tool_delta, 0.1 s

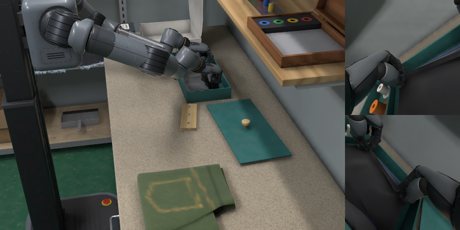R 143 968 1789, 13 99 10, 87 -16 46, 0, tips 18 37 124, 24 52 125, 6 46 124, -14 43 57. L 129 964 1978, 31 95 9, -91 32 -25, 0, tips 19 -43 121, 24 -58 125, 6 -51 122, -14 -43 56. Base. Camera 1805, -1 53 85, 100 3 0

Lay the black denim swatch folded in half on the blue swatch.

R498500502505498500500t503531486i498481492m500488492r500500500 L499500500500500500500t502478489i499515494m500508496r500500500 B500500500
